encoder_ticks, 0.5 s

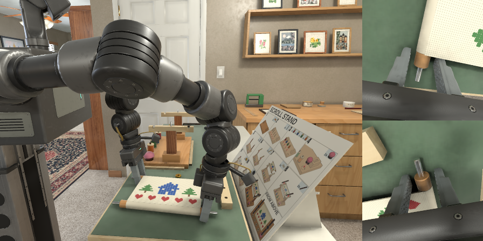R joints 99 24 -126 74 -65 25 -28, 577 -285 32, -17 4 -98, -22 -98 0, 35. L joints 100 -20 -114 102 -65 -7 19, 380 -98 32, 17 -4 -98, -22 -98 0, 35. Torso joints 712. Base. Camera 490 -741 399, 5 97 -24, 100 -6 -1
3171,2324,610,2888,1309,2337,1733,35,3181,1818,753,3212,1309,1973,2265,35,712,0,0,2048

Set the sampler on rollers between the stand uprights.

3176,2325,611,2891,1306,2339,1733,0,3186,1820,758,3217,1307,1975,2268,0,713,0,0,2048
